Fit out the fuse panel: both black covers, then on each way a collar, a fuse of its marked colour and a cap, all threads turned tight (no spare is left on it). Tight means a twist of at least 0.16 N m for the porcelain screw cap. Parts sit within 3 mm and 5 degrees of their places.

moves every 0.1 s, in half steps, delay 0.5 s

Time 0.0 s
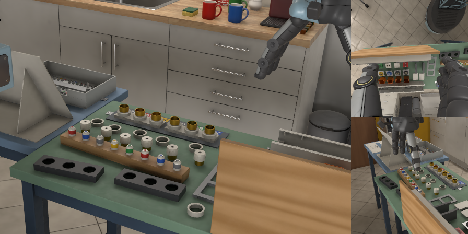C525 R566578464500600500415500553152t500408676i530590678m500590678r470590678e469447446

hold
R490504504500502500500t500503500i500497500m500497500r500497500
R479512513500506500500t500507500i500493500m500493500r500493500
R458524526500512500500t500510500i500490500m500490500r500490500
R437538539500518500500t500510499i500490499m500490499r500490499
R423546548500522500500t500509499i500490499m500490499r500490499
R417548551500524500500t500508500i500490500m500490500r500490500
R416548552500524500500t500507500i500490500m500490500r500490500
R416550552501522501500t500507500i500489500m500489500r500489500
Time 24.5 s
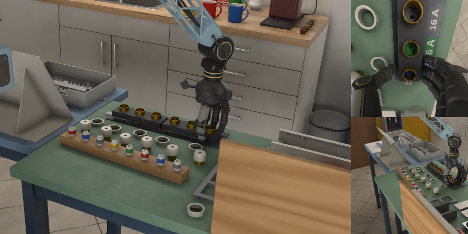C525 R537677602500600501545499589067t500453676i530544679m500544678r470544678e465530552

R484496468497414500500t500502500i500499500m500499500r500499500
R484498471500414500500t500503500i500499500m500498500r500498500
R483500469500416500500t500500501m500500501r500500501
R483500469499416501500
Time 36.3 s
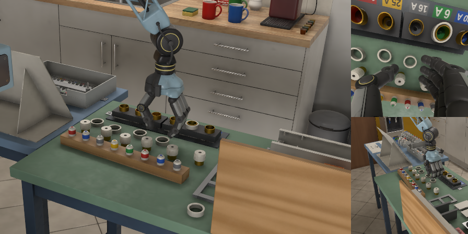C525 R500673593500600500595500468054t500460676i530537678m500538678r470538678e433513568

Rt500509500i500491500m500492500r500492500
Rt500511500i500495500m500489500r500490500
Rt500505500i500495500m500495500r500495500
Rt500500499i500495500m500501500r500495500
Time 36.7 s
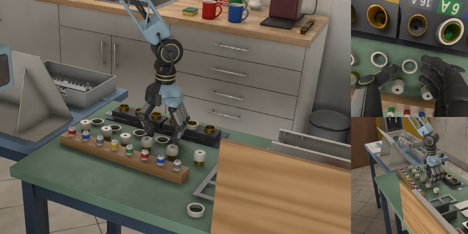C525 R500679593500600500595500468054t500460676i530537678m500538678r470538678e434518569

Rt500503499i500499500m500498499r500501500
R499498499t500506498i500499499m500496499r500499499
R500482500t500509498i500499499m500494499r500499499
R501462501500498500500t500507498i500498499
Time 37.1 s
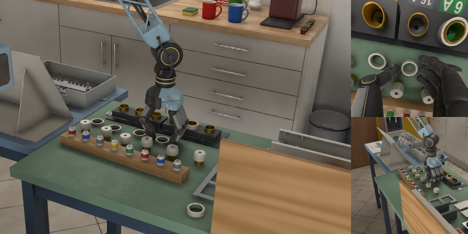C525 R500680593500600500595500468040t500468676i530530678m500531678r470529678e434519569

R506440511500478500500m500493499r500498500
R509430522500452500500t500506499i500498500m500492498
R516444532500430500500
R519468538499418501500m500491498e521488487
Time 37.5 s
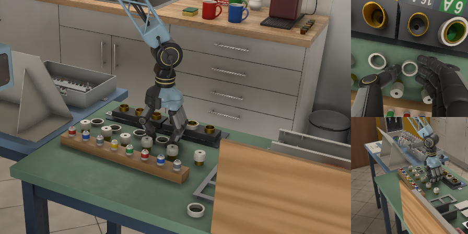C525 R500679593500600500595500468039t500469675i530527677m500532678r470527677e434518568

R520486542499414501500e524504490
R519494544500412500500e530510490
R519496541501412499500e532512490
R519498541501414499500
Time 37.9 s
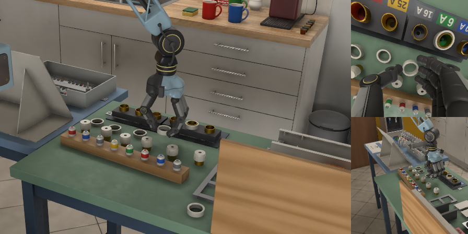C525 R502667597500600500600500498039t500471675i530525677m500533679r470525677e435508566

R520500539500416500500
R518502537500424500500
R513506527501442501500
R507508518503462500500
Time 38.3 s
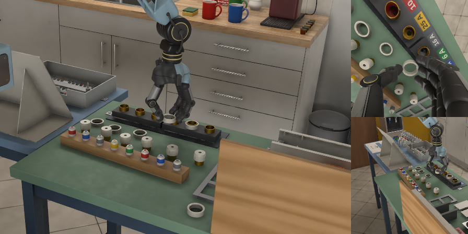C525 R506665606500600500581500558039t500471676i530525677m500532679r470525677e440510564

R504508510501480499500
R501506504500490500500
R500504500500496500500
hold
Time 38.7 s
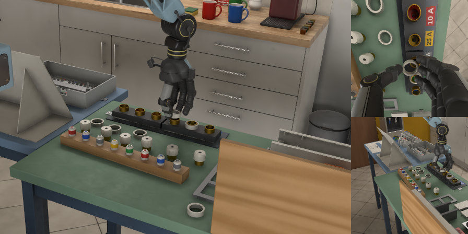C525 R510665613499600500540501592039t500471676i530525677m500532679r470525677e447514561

R500500500
hold
hold
hold
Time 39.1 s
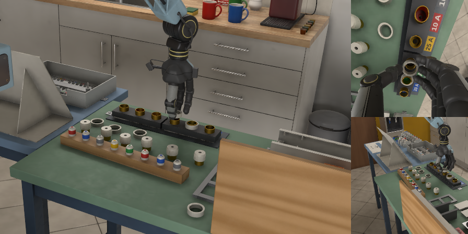C525 R510667615499600500530500595039t500471676i530525677m500532679r470525677e449516561

hold
R500504500
R501508501
R501510501
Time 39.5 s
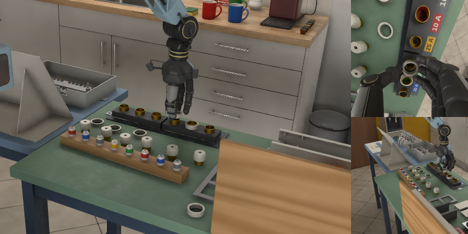C525 R511667615500600500530500595039t500471676i530525677m500532679r470525677e448516561

R500510500
R500510500
R500510500
R500510500
R499510499
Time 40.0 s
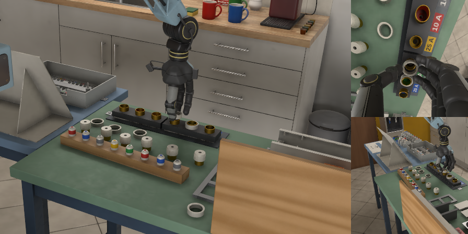C525 R511668615500600500530500595039t500471676i530525677m500532679r470525677e449517561

R499510499
R500510500
R500510500
R500510500i500499500m500490498r500499500
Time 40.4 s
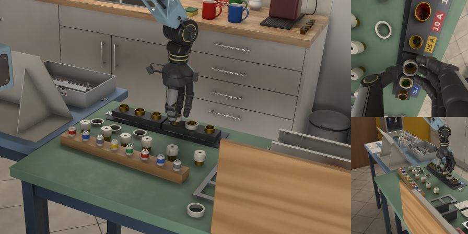C525 R511670615500600500530500595039t500471676i530525677m500532679r470525677e449519561

hold
R500500500
hold
hold
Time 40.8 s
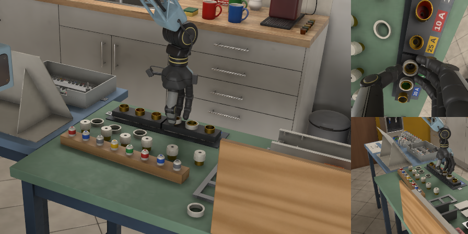C525 R511672615500600500530500595039t500471676i530525677m500532679r470525677e450521562

hold
hold
hold
Rt500505499m500492498
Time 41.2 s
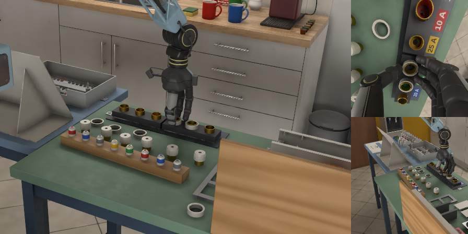C525 R511673615500600500530500595038t500470676i530524677m500532678r470524677e450521561

Rt500502499m500497499
Rt500499500m500501500
Ri500501500r500501500
Rt500499500i500502500m500501500r500502500
Rt500499500m500501500
Rt500497500i500503500m500502500r500503500
Rt500493500i500508500m500505500r500508500
Rt500492500i500511501m500507500r500510501
Rm500504500r500509501
Rm500501500
R500490500i500503500m500499500
R499472499m500498500
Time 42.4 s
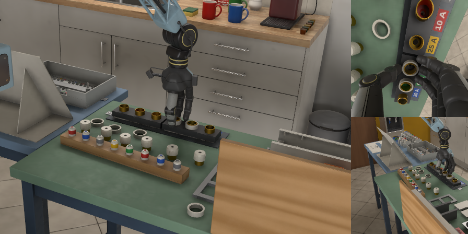C525 R511673615500600500530500595049t500465676i530530677m500537678r470530677e450521562

R489460495500484500500r500501500
R467462485500454500500
R450472480500428500500
R442486474500416500500
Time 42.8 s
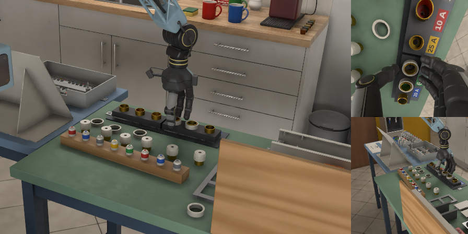C525 R511672615500600500530500595055t500460676i530537678m500539678r470537678e450521561

R437496473500410500500
R437500473500410500500
R439502474499412499500
R440508475499414499500e504476487
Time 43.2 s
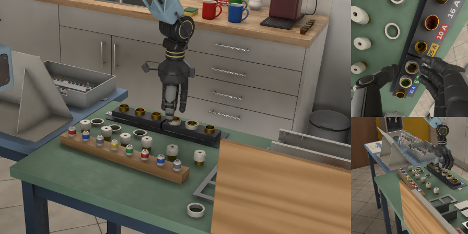C525 R503665612500600501493499600054t500460676i530538678m500538678r470537678e449509559

R449516478499426501500e506490491
R463522484499446501500e508504497
R476522490499466501500
R487518496500484500500
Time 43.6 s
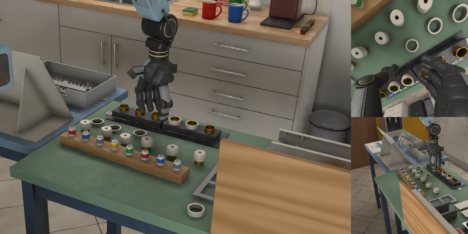C525 R492665607500600501440500580054t500460676i530538678m500538678r470537678e451500554

R494510497500494500500
hold
hold
hold
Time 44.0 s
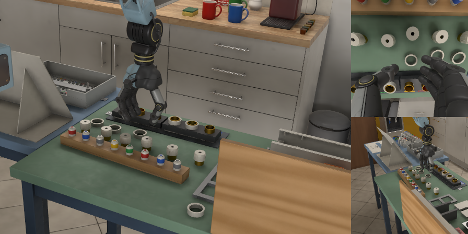C525 R483669604500600500412500548054t500460676i530538678m500538678r470537678e452500553

hold
hold
R501516501
R503534503
R501540501
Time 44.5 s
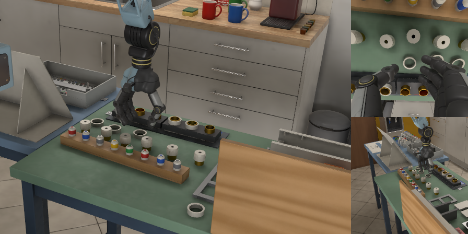C525 R482670603500600500411500545054t500460676i530538678m500538678r470537678e452500554

R501532501
R500528500
R500524500t500502500i500499500m500498500r500498500
R500516500t500505500i500495500m500494500r500495500
Rt500509500i500492500m500491500r500491500
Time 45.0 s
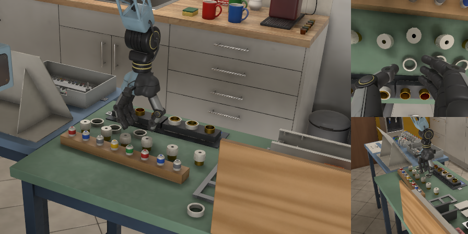C525 R483676604500600500411500546054t500460676i530538678m500538678r470537678e453505555

Rt500511500i500489500m500489500r500494500
Rt500505500i500495500m500495500r500495500
Rt500499500i500495500m500499500r500495500
Rt500503499i500501500m500497499r500499500
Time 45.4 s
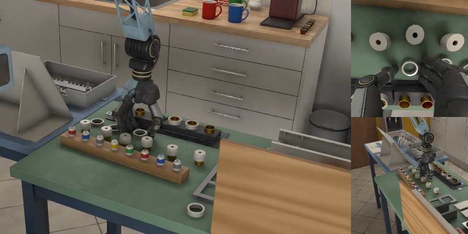C525 R483680604500600500411500545051t500462676i530536678m500536678r470536678e454509556

R500498500t500506498i500499499m500496498r500499499
R500484500t500510497i500498499m500494498r500498499
R501464501500504500500t500508498m500494499r500498499
R506440508500522500500
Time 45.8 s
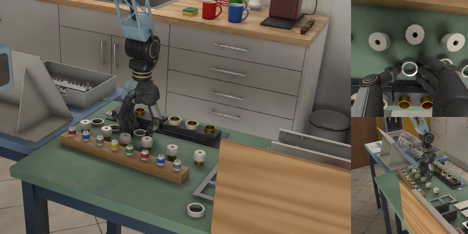C525 R483680604500600500411500546041t500467676i530527678m500531679r470527678e454509556

R512428517500542500500m500492499
R517440528500564500500m500491498r500499500
R522464535500580500500m500490498e461494520
R525484538499588501500e461516529
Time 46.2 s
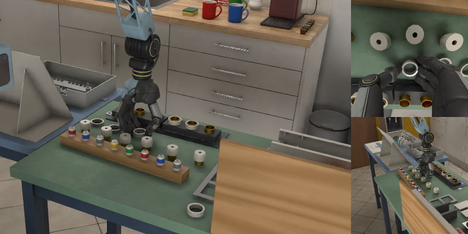C525 R483677604500600500411500546039t500470675i530526677m500532678r470526677e454507555

R523494539499588501500e462526530
R523498536500588500500e465532530
R523500536500586500500e468534527
R523500536500582500500e473536524
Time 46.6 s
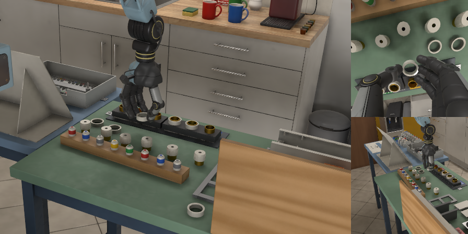C525 R486665609500600500439500579039t500470675i530526677m500532679r470525677e448500556

R522502532501576499500e475534523
R517506522501558499500e480530517
R510508515501538499500
R506510508500522500500
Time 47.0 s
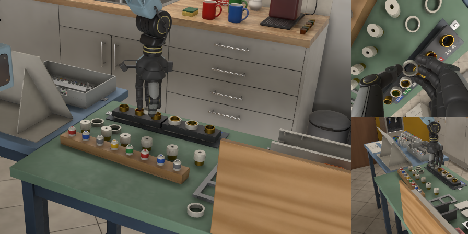C525 R491664617499600500499500600038t500470675i530525677m500532679r470525677e440507562

R503506506500510500500
hold
R500500500501500499500
hold
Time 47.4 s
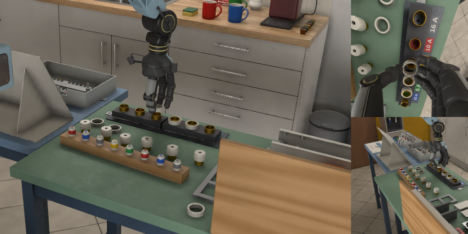C525 R495666622500600500541500591038t500470675i530525677m500532679r470525677e436513566

hold
hold
R499502499
R500506497501500501500
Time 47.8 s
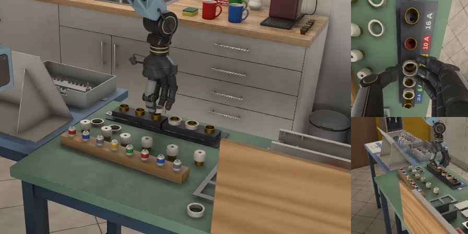C525 R495666623500600500546500589038t500470675i530525677m500532679r470525677e436515567

R500510497
R501512499
R499510501
R499510501
R500510500
R501510499
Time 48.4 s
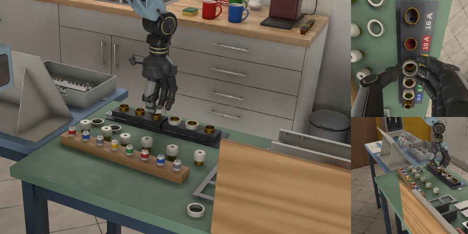C525 R495667623500600501546499589038t500470675i530525677m500532679r470525677e437515566

R500510500
R500510500
R500510500
R500510500
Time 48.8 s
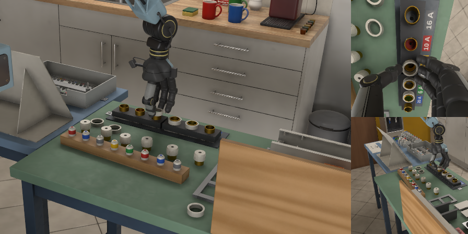C525 R495670623500600501546500589038t500470675i530525677m500532679r470525677e437517567

R500508500
hold
hold
Rt500504499m500493498
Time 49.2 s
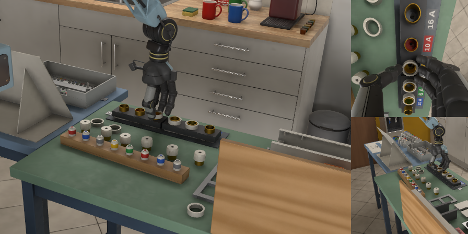C525 R495672623500600501546500589038t500470675i530525677m500532679r470525677e438519567

Rt500501500m500497500
Rt500499500m500501500
Ri500501500r500501500
Rt500499500i500502500m500501500r500502500
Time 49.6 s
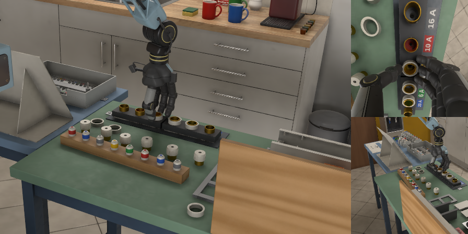C525 R495673623500600501546499589038t500470675i530525677m500532679r470525677e438519567

Rt500499500m500501500
Rt500497500i500504500m500503500r500504500
Rt500492500i500508501m500506500r500509501
Ri500509501m500505499r500510501
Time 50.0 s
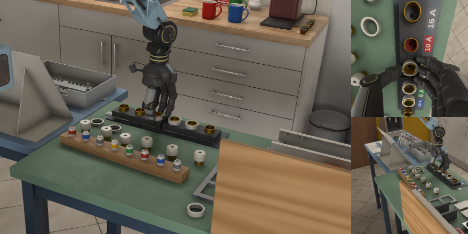C525 R495673623500600501546499589041t500469676i530526677m500533679r470525677e438519567

Rm500502499
Ri500504500r500506500
R500494500m500499500r500502500
R500478500
R490462496500512500500i500501500
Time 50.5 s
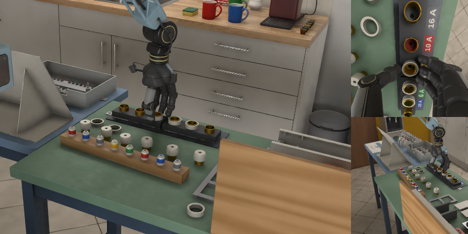C525 R495673623500600501546499589052t500463676i530533678m500538679r470533678e438519567

R466458489500536500500
R442466480500562500500
R426484476499578501500
R422496474499584501500e417474520
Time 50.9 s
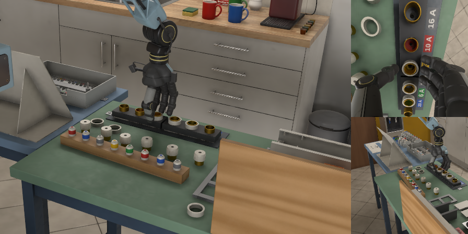C525 R495672623500600501546499589054t500461676i530537678m500538678r470537678e438518567

R422500471499586501500e411480520
R422502471499584501500
R426506476499580501500
R439514480499568501500
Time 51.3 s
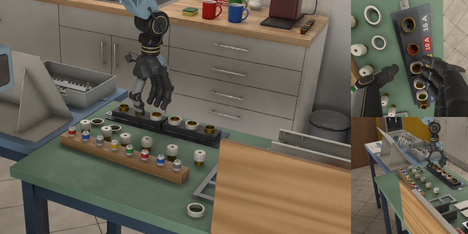C525 R485665619500600501576499565054t500460676i530537678m500538678r470537678e427508568

R456522485499548501500
R473524491497528500500
R489516495499514499500
R494508497500506500500
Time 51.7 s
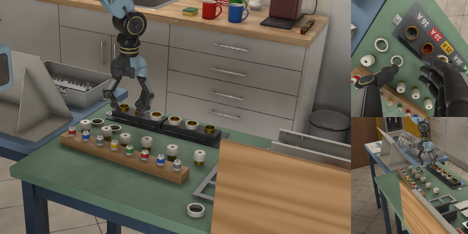C525 R467666613500600501600500502054t500460676i530537678m500538678r470537678e410505572

hold
hold
R500502500
hold
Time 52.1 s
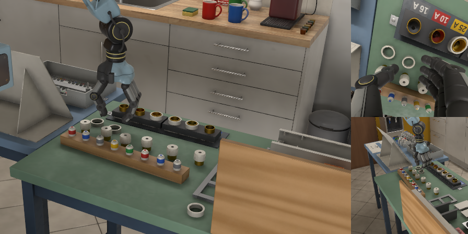C525 R462670611500600500599500483054t500460676i530537678m500538678r470537678e404507574

hold
hold
R499516499
R499532499
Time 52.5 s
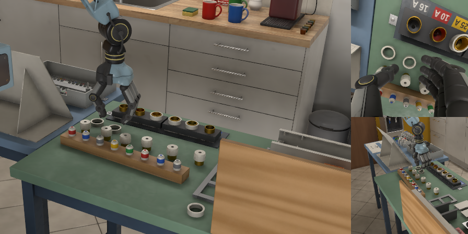C525 R461670611500600500598500483054t500460676i530537678m500538678r470537678e404507574

R499538499
R500532500
R499530499
R499526499t500501500i500499500m500498500r500499500
R501514501t500505500i500495500m500495500r500495500
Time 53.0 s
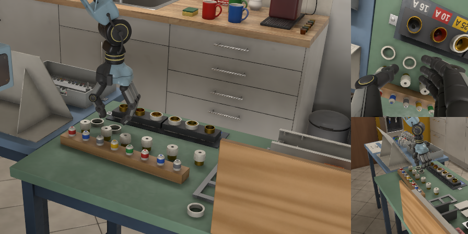C525 R461672611500600500598500483054t500460676i530537678m500538678r470537678e405510574

Rt500508500i500492500m500491500r500492500
Rt500511500i500489500m500490500r500489500
Rt500502500i500499500m500499500r500499500
Rt500504499i500499500m500498499r500499500
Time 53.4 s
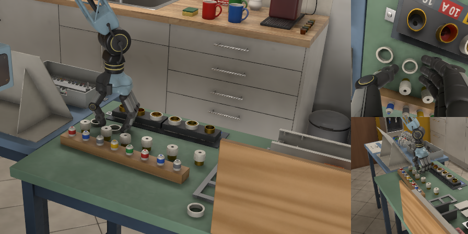C525 R461679611500600500598500483054t500460676i530537678m500538678r470537678e407515575

Rt500506498i500500499m500496498r500500499
R500498500m500495499
R500482500t500507498i500497499m500494499r500497499
R504460501500494500500t500506499r500498500e489472495
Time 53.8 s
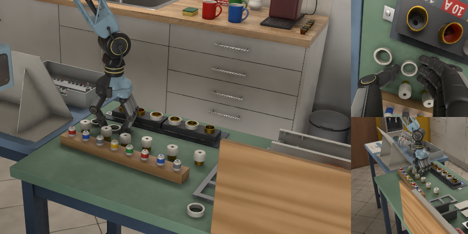C525 R461680611500600500598500483040t500467676i530529678m500531678r470529678e407515575

R516438512500472500500i500498500m500493499
R527430524500448500500m500492498r500499500
R539446535500428500500i500499500m500491498r500499500
R544470540499416499500i500499500
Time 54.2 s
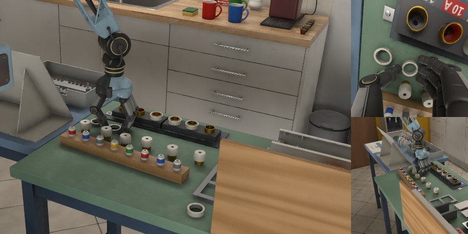C525 R461679611500600500598500483040t500469675i530528677m500532678r470528677e407514575

R547488543499410499500
R547496543500410500500e556520493
R547500540500414500500
R542502538500420500500
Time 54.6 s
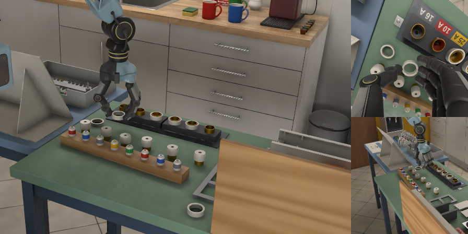C525 R468666617500600501597500524039t500469675i530526677m500532678r470527677e410506572

R532502531500438500500
R521504518501458501500
R511506508501478501500
R506506506501490499500
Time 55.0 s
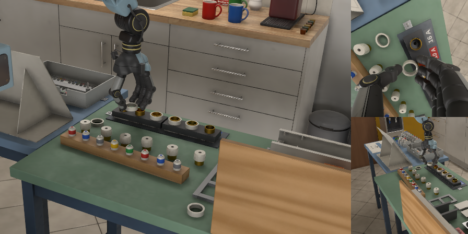C525 R476665624500600500569500572039t500469675i530526677m500532678r470526677e421509571

R501504504501496499500
hold
hold
hold
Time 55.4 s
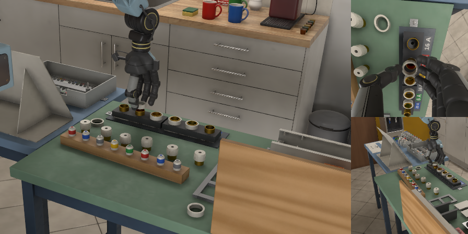C525 R481666629499600500541501591039t500469675i530526677m500532678r470526677e428513569

hold
hold
R500502500
R500508500
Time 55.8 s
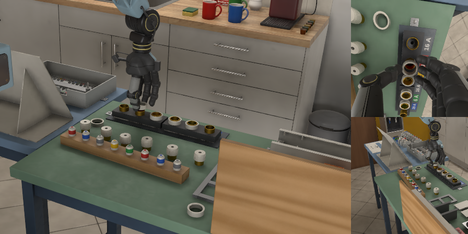C525 R482667629500600500539500592039t500469675i530526677m500532678r470526677e428514570

R500510500
R499510499
R499510499
R499512499
R500512500
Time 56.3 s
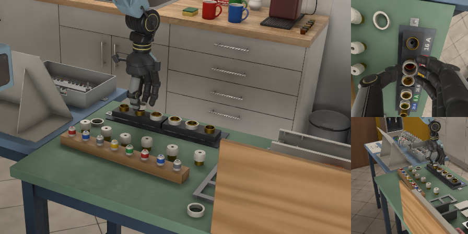C525 R482667630500600500539500592039t500469675i530526677m500532678r470526677e428514570

R501510499
R501508499
R500508500
R500510500
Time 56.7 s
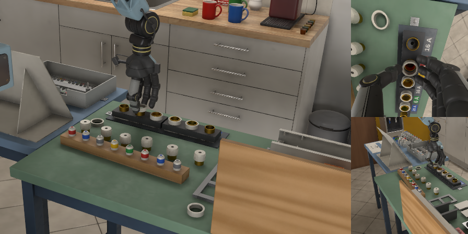C525 R481669630500600500539500592039t500469675i530526677m500532678r470526677e429516570

R500510500
R501506499
hold
hold
